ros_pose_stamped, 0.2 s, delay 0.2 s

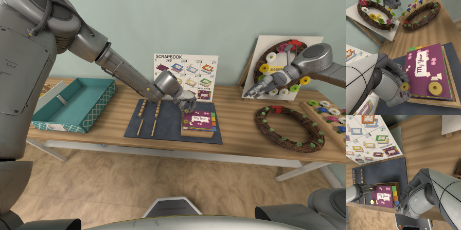R 544 -375 236, -38 86 -35, 57 -8 -82, 5, tips 16 35 135, 17 66 135, 7 47 80, -11 44 71. L 580 -106 101, 1 1 -100, -38 92 0, 16, tips 16 -32 134, 26 -64 135, 7 -65 135, -11 -44 65. Base. Head -3 48. Camera 134 -6 570, 67 -3 -75, -5 -100 0
right_pose: {position: {x: 0.5445, y: -0.3747, z: 0.2359}, orientation: {x: -0.734, y: -0.368, z: -0.026, w: 0.570}}
right_gripper: {position: 0.0049}
right_thumb: {thumb_x: 0.0160, thumb_y: 0.0354, thumb_z: 0.1346}
right_index: {index_x: 0.0166, index_y: 0.0661, index_z: 0.1354}
right_middle: {middle_x: 0.0066, middle_y: 0.0471, middle_z: 0.0799}
right_ring: {ring_x: -0.0107, ring_y: 0.0436, ring_z: 0.0712}
left_pose: {position: {x: 0.5797, y: -0.1059, z: 0.1009}, orientation: {x: -0.194, y: 0.981, z: 0.003, w: 0.006}}
left_gripper: {position: 0.0164}
left_thumb: {thumb_x: 0.0155, thumb_y: -0.0318, thumb_z: 0.1338}
left_index: {index_x: 0.0262, index_y: -0.0638, index_z: 0.1350}
left_middle: {middle_x: 0.0069, middle_y: -0.0651, middle_z: 0.1351}
left_ring: {ring_x: -0.0106, ring_y: -0.0436, ring_z: 0.0651}
base: {forward: 0.0000, left: 0.0000, turn_left: 0.000}
head: {pan: -0.052, tilt: 0.837}

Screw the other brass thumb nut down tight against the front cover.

right_pose: {position: {x: 0.5445, y: -0.3755, z: 0.2356}, orientation: {x: -0.734, y: -0.368, z: -0.026, w: 0.570}}
right_gripper: {position: 0.0054}
right_thumb: {thumb_x: 0.0161, thumb_y: 0.0355, thumb_z: 0.1347}
right_index: {index_x: 0.0166, index_y: 0.0662, index_z: 0.1353}
right_middle: {middle_x: 0.0065, middle_y: 0.0471, middle_z: 0.0800}
right_ring: {ring_x: -0.0107, ring_y: 0.0436, ring_z: 0.0713}
left_pose: {position: {x: 0.5801, y: -0.1061, z: 0.1009}, orientation: {x: 0.252, y: 0.968, z: 0.000, w: 0.000}}
left_gripper: {position: 0.0014}
left_thumb: {thumb_x: 0.0165, thumb_y: -0.0506, thumb_z: 0.1288}
left_index: {index_x: 0.0236, index_y: -0.0550, index_z: 0.1315}
left_middle: {middle_x: 0.0064, middle_y: -0.0553, middle_z: 0.1311}
left_ring: {ring_x: -0.0106, ring_y: -0.0448, ring_z: 0.0611}
